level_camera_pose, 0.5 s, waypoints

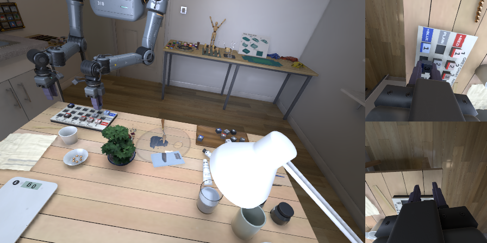R -660 544 845, 0 100 0, -3 0 100, 32. L -396 546 800, 0 100 0, -17 0 -99, 24. Base. Camera 616, 8 59 80, 99 -13 0
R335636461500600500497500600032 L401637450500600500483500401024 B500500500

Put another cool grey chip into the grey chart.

R324636462499600500477500597032 L390642454500600500485500401000
